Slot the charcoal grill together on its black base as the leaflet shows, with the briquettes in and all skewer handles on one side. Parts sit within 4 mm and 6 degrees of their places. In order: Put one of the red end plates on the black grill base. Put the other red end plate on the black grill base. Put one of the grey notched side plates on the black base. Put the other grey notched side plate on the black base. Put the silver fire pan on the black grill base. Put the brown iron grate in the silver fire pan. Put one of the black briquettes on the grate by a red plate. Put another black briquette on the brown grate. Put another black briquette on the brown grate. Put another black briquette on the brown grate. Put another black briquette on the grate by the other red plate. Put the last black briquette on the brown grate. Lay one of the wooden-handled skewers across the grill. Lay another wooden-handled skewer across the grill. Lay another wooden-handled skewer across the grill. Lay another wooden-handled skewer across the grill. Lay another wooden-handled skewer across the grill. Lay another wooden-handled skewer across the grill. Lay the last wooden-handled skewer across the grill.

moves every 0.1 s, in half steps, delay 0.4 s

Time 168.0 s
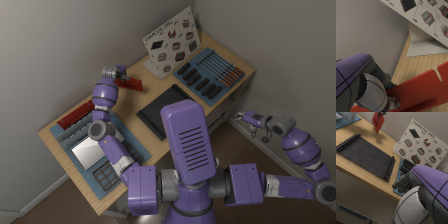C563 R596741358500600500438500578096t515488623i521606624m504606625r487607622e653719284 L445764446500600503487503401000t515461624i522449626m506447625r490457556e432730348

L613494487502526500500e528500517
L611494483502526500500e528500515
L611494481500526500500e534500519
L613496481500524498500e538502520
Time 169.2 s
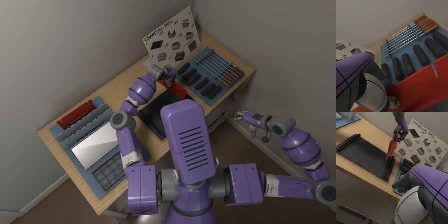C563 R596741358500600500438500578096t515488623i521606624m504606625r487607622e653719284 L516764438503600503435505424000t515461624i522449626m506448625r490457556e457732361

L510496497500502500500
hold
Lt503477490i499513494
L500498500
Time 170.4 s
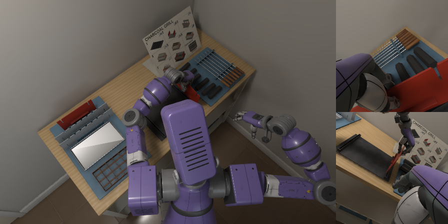C563 R596741358500600500438500578096t515488623i521606624m504606625r487607622e653719284 L532768436502600507428507431000t515461624i525450626m505447624r490457556e464735362

hold
hold
L500484500
L500476500500498502500
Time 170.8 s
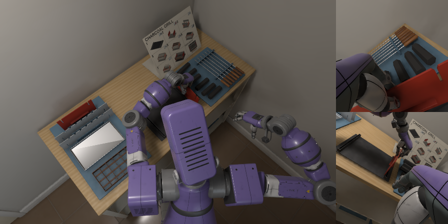C563 R596741358500600500438500578096t515488623i521606624m504606625r487607622e653719284 L532772436502600507428507431000t515461624i525450626m505447625r490457556e464737362

L502476500502492504500
L502486498504486504500
L502494498504484504500
L502498500504486504500
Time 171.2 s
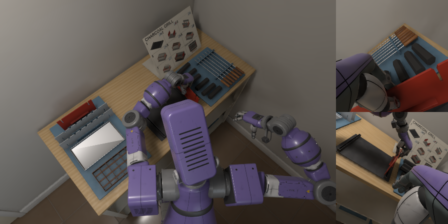C563 R596741358500600500438500578096t515488623i521606624m504606625r487607622e653719284 L532771436502600507428507431000t515461624i525450626m505447625r490457556e464736362

L502508500504492504500
L500514498
L500512498
hold
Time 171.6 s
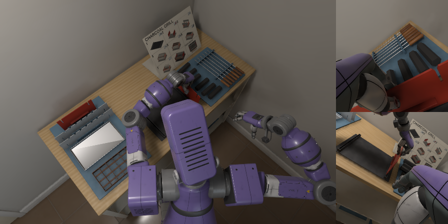C563 R596741358500600500438500578096t515488623i521606624m504606625r487607622e653719284 L532769436499600510435507424000t515461624i525450626m505447625r490457556e464735362

hold
hold
hold
Lt504476490i495511496
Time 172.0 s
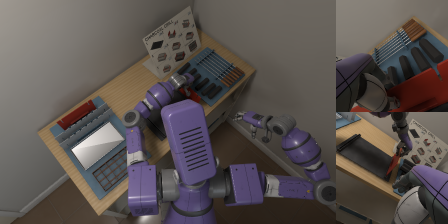C563 R596741358500600500438500578096t515488623i521606624m504606625r487607622e653719284 L532772436497599511437507423000t515461624i525450626m505447625r490457556e464736362

L500492498
hold
hold
hold
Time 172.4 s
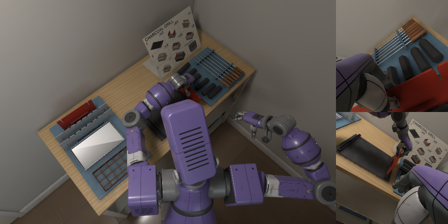C563 R596741358500600500438500578096t515488623i521606624m504606625r487607622e653719284 L533772436497599511436507423000t515461624i525450626m505447625r490457556e464736362

L500500500500500496500
L500504498499502494500
L502508496497504494500
L504506496e496502496
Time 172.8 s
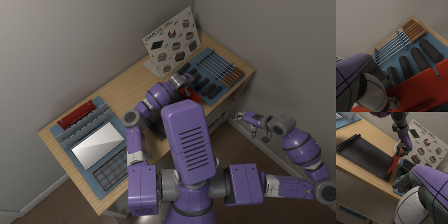C563 R596741358500600500438500578096t515488623i521606624m504606625r487607622e653719284 L533772436497599511436507423000t515461624i523449626m505447625r490457556e464736362

L504506498498500496500e498500498
L500502500498500496500e498500498
L496502502495500494500e498502498
L494502503495500494500
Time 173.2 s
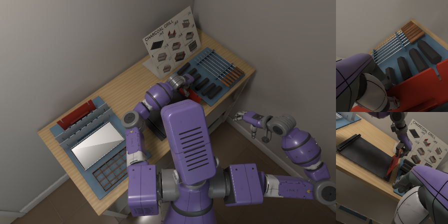C563 R596741358500600500438500578096t515488623i521606624m504606625r487607622e653719284 L533774435501600510435508424000t515461624i523449626m505447625r490457556e463738361

L496502504496500496500
L498500504496500498500
L500500504496500500500
L502500504496500504500
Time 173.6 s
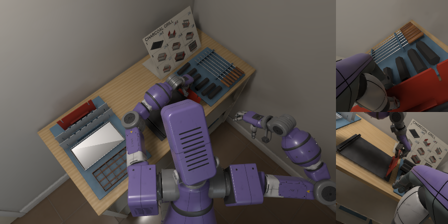C563 R596741358500600500438500578096t515488623i521606624m504606625r487607622e653719284 L533775435505600507436508424000t515461624i523449626m505447625r490457556e463738361

L504500504496500504500
L504500504496500504500
hold
hold
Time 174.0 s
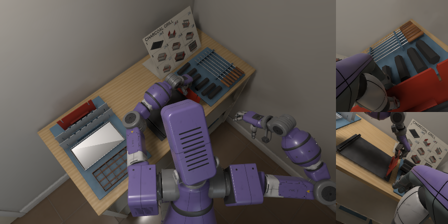C563 R596741358500600500438500578096t515488623i521606624m504606625r487607622e653719284 L533776436504600504436506424000t515461624i523449626m505447625r490457556e465738362

hold
L500500500t502488496i499506498m500505498
Lt499500500i500499500m500501500
Lt500501500m500499500
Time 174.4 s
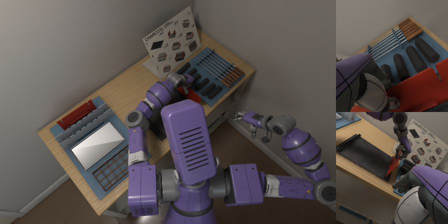C563 R596741358500600500438500578096t515488623i521606624m504606625r487607622e653719284 L533777437502600503435503424000t514461625i523449626m505447625r490457556e467737362

L498496500t500501499i500498500m500498499
L498478500t501501499i500494501m500497499
L498454500t501501499i500496500m500496500
L500424498t501507500i501483501m500491501r500502504
L494408497498498500500t500512500i501482498m500486501r500501505
L467410491498490500500t500510500i501484499m501489501r500501505
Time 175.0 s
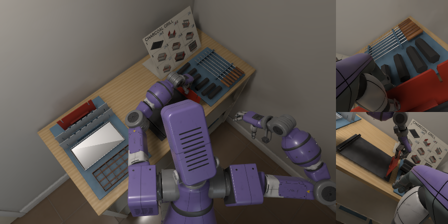C563 R596741357500600500438500578096t515488623i521606624m504606625r487607622e653719284 L533775437502600503435503424003t514465625i522450626m505445624r490457556e467737362

L432436483498482500500t500505500i501492499r500501505e439468488
L403468474500476500500m501499500r500501505e409486477
L393490471500474500500r500501504
L386500469498472502500i500501500
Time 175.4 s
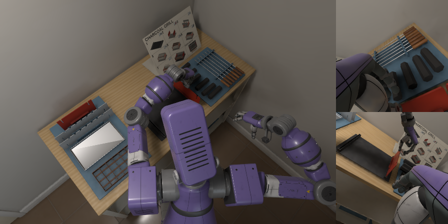C563 R596741357500600500438500578096t515488623i521606624m504606625r487607622e653719284 L531758436502600502437503422027t515474624i523433625m505432625r490458560e465729363

L388500469498472500500
L388500469498470500500
L388500469498470500500
L389500471498472500500e431496449
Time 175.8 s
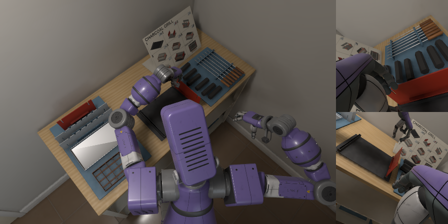C563 R596741357500600500438500578096t515488623i521606624m504606625r487607622e653719284 L509754431501600503453503412030t515476624i524430625m506431625r490459566e446728357

L389502471498472502500
L391500471498472502500
L390498469498472500500
L386500469498472500500
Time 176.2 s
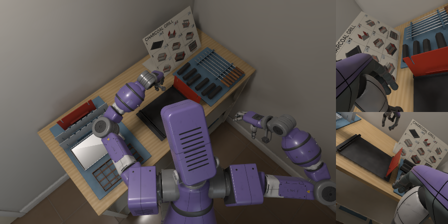C563 R596741357500600500438500578096t515488623i521606624m504606625r487607622e653719284 L486754424501600502473503404030t515476624i524431625m506431625r490460566e430729347

L388500469500472500500
L389500471500470500500e458490440
L391500471498470500500e462488439
L391500471498472500500
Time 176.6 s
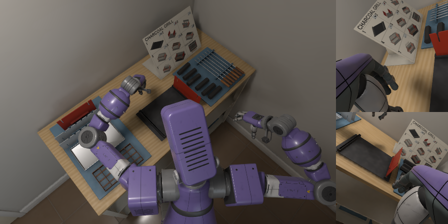C563 R596741357500600500438500578096t515488623i521606624m504606625r487607622e653719284 L462754418501600502493502400030t515476624i524431625m506431625r490460566e418729335

L386500469498472502500
L386500469500472502500
L386500469500470500500
L386500469498470500500
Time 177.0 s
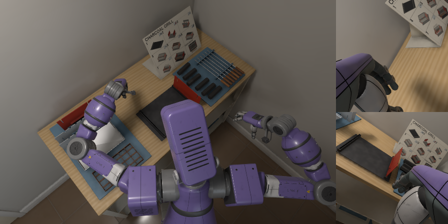C563 R596741357500600500438500578096t515488623i521606624m504606625r487607622e653719284 L439754412500600501514501401030t515476624i524431625m506431625r490460566e410727323

L388500469498470500500
L391500471500472500500
L389500471500472500500
L388500469498472502500e493490475
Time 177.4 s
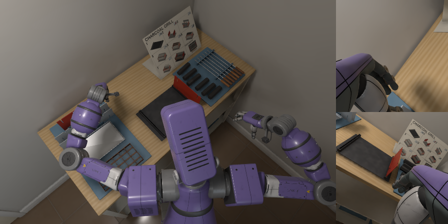C563 R596741357500600500438500578096t515488623i521606624m504606625r487607622e653719284 L415754406500600501535501406030t515476624i524431625m506431625r490460566e405726312

L391502471500472502500e494488482
L397514472500472500500
L411528475500476500500
L440540484500484502500
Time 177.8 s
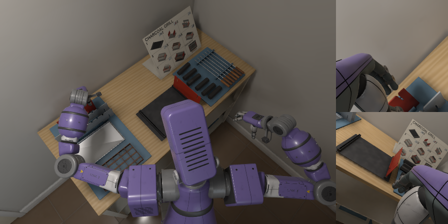C563 R596740357500600500438500578096t515488623i521606624m504606625r487607622e653719284 L392754400500600500553500415030t515476624i524431625m506431625r490460566e403725306

L475544494
L496532498
L500512500500500500500
L500500500
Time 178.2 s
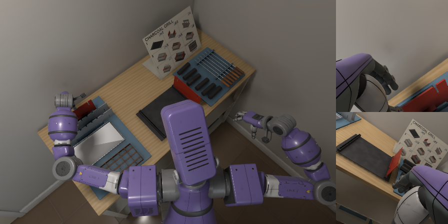C563 R596741357500600500438500578096t515488623i521606624m504606625r487607622e653720284 L373759395500600500566500425030t515476624i524431625m506431625r490460566e403724304

hold
L500502500t500497500i500503500m500503500
L502514500t500495500i500505500m500505500
L504530500t500495500i500505500m500505500
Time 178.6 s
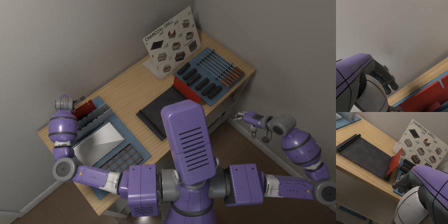C563 R596741357500600500438500578096t515488623i521606624m504606625r487607622e653720284 L373763395500600500567500425030t515476624i524431625m506431625r490460566e403725303

L504548500t500495500i500505500m500505500
L502558500t500496500i500505500m500505500
L500554500t500496500i500505500m500505500
L500538500t500496500i500506500m500505500
L500522500t500496500i500506500m500505500
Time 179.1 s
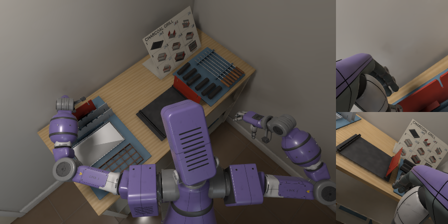C563 R596741357500600500438500578096t515488623i521606624m504606625r487607622e653720284 L373767395500600500567500425020t515471624i524436625m506436625r490460566e402726303

Lt500495500i500506500m500505500
Lt500495500i500506500m500505500
Lt500495500m500505500
Lt500499499i500502499m500501499
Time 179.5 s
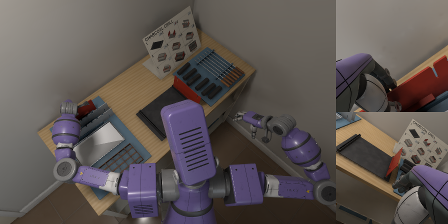C563 R596741357500600500438500578096t515488623i521606624m504606625r487607622e653720284 L373777395500600500567500425009t515466624i524442626m506442625r490460566e402728302

Lt501491497i498505498m500503498r500500499
Lt502483493i497508496m499506496r500500497
Lt502478491i497511495m499509495
Lr500500497
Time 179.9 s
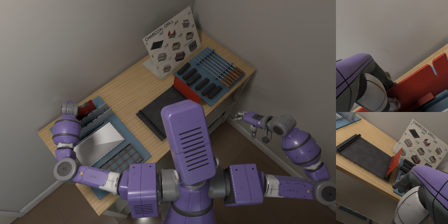C563 R596741357500600500438500578096t515488623i521606624m504606625r487607622e653720284 L373777395500600500567500425000t515463625i524447626m506447626r490460566e402728302

Lr500500497
L500494500
L500478500i497511496r500500497
L502456500
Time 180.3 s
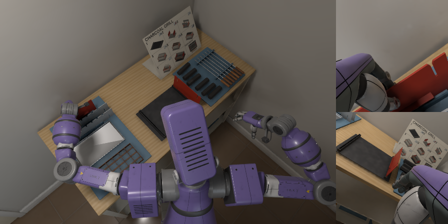C563 R596741357500600500438500578096t515488623i521606624m504606625r487607622e653720284 L373778395500600500567500425000t515461624i524448625m506448624r490459563e402728302

L504422502i497512495r500499497
L510398499500504500500
L526390499500510500500
L544396498500518500500i497511495r500499499
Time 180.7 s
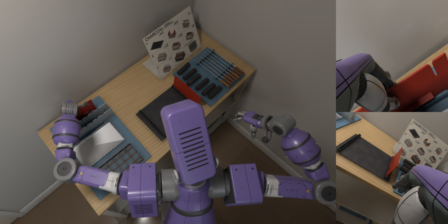C563 R596741358500600500438500578096t515488623i521606624m504606625r487607622e653720284 L373774395500600500567500425000t515461624i524448626m506448625r490459559e402727302

L566416495500526500500
L580440494500534500500
L588466495500536500500e496488482
L592482495502538500500
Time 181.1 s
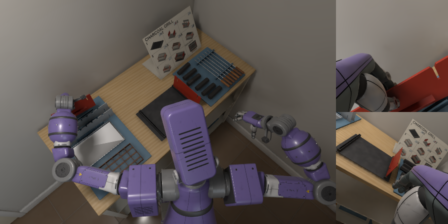C563 R596740358500600500438500578096t515488623i521606624m504606625r487607622e653720284 L378754395500600500561500421000t515461624i524449625m506447625r490458557e402724303

L592492495502538500500
L594498495500540500500
L592498495500538498500
L590496495502538498500
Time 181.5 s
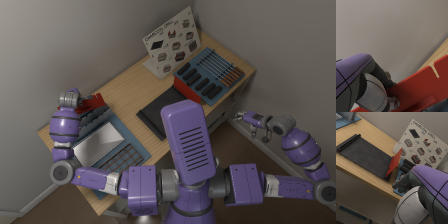C563 R596740358500600500438500578096t515488623i521606624m504606625r487607622e653719284 L396746394499600501540502408000t515461624i524449625m506447625r490458557e402722300

L592496495502538498500
L592496493502538500500
L592496495500538500500
L592496495500538498500
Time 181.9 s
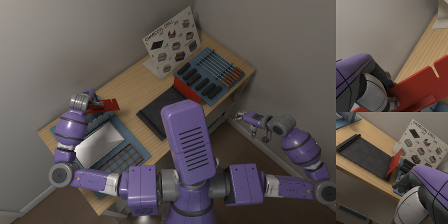C563 R596741358500600500438500578096t515488623i521606624m504606625r487607622e653719284 L415746393499600502513502401000t515461624i524449625m506447625r490458557e402722298

L592496495502538498500
L592496493502538498500e504500524
L590496493502538500500e507500531
L592494495500540500500e510502541
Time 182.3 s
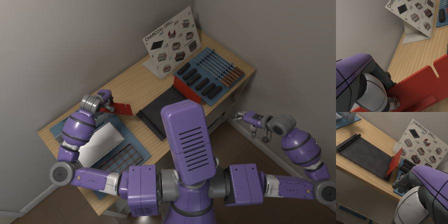C563 R596741358500600500438500578096t515488623i521606624m504606625r487607622e653719284 L434746391500600503486503401000t515461624i524449625m506447625r490458557e402723301

L592498495500538498500
L592498495502538498500
L590510495502538498500
L588522495500536498500
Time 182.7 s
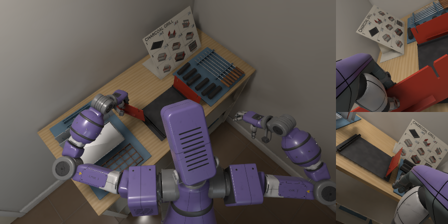C563 R596741357500600500438500578096t515488623i521606624m504606625r487607622e653719284 L453746390501600504459504409000t515461624i524449625m506447625r490458557e404723307

L576546494500532498500
L562566496500526500500
L536566496500516500500
L514548499e500512498
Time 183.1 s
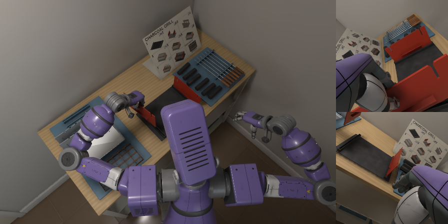C563 R596741357500600500438500578096t515488623i521606624m504606625r487607622e653719284 L472749389503600504436505423000t515461624i524449625m506447625r490458557e407726317

L504524498
hold
L500496500
Lt504479491r500499499
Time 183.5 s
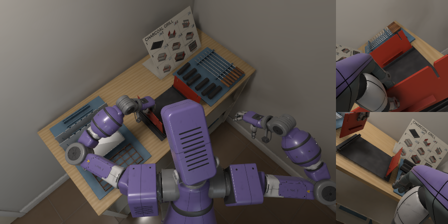C563 R596741358500600500438500578096t515488623i521606624m504606625r487607622e653719284 L480762388504600503427505432000t515461624i524449625m506447625r490458557e409731320

hold
L502500500504498502500
L504506498507494505500
L506512497509490507500
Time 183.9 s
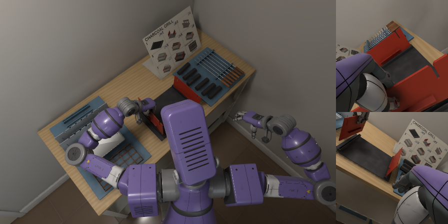C563 R596741358500600500438500578096t515488623i521606624m504606625r487607622e653719284 L480763388504600503427505432000t515461624i524449625m506447625r490457556e409731320

L506514497509488509500
L504518498507492507500
L504522498502496504500
L502524498
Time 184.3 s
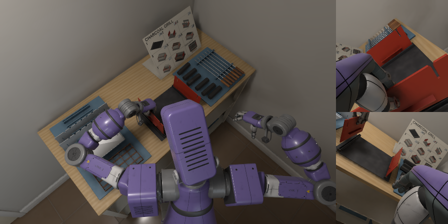C563 R596741358500600500438500578096t515488623i521606624m504606625r487607622e653719284 L481765388501600507429506429000t515461624i524449625m506447625r490457556e409732319

L500520500
L500512500
hold
hold
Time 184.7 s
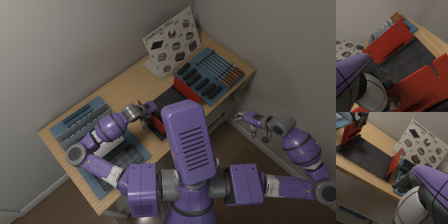C563 R596741358500600500438500578096t515488623i521606624m504606625r487607622e653719284 L481770388497599510432505427000t515461624i524449625m506447625r490457556e409734319

hold
L500498498502502500500
L502504496504504500500
L503506494504502498500
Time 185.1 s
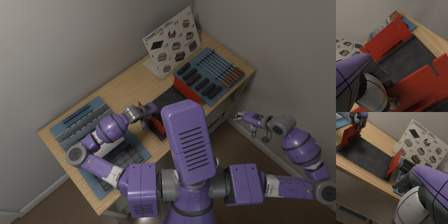C563 R596741358500600500438500578096t515488623i521606624m504606625r487607622e653719284 L481772388497599510432505427000t515461624i524449625m506447625r490457556e409734319

L503506494
L500504498498500498500
L498502502496500496500
L496500504496500496500
